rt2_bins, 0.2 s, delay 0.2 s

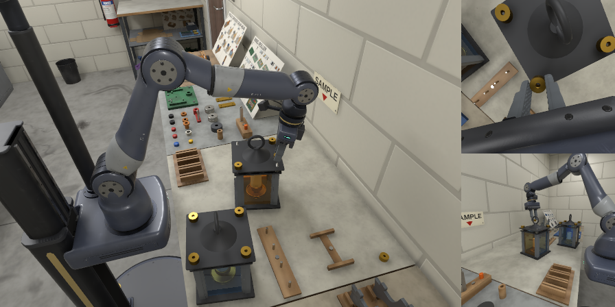R 536 -43 1082, -19 8 -98, 43 90 -1, 24. Base. Camera 257 -685 1652, 16 76 -63, 97 -24 -5

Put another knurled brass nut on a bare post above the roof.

0 128 128 126 128 128 128 253 128 128 128
